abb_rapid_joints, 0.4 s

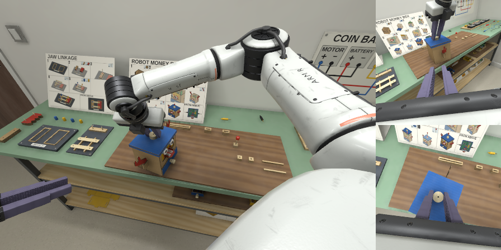R joints 101 33 -108 99 -110 88 114, 550 -228 156, 34 -35 -87, -72 -70 0, 28. L joints 47 44 -53 89 -61 54 -68, 516 55 158, 12 -91 -39, -99 -13 0, 20. Torso joints 379. Base. Head -39 40. Camera 136 -53 558, 60 -48 -64, -63 -78 0
T_ROB_R: MoveAbsJ [101.0,32.6,-108.2,99.1,-109.8,87.6,113.8], vmax, fine, tool0;
T_ROB_R: g_MoveTo 28.2;
T_ROB_L: MoveAbsJ [46.9,44.2,-52.8,89.3,-61.0,53.9,-67.6], vmax, fine, tool0;
T_ROB_L: g_MoveTo 20.1;
Set_torso [378.9];
Set_base [0.0,0.0,0.0];
Set_head [-38.7,40.1];

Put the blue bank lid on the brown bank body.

T_ROB_R: MoveAbsJ [101.0,32.6,-108.2,99.1,-109.8,87.7,113.9], vmax, fine, tool0;
T_ROB_R: g_MoveTo 42.2;
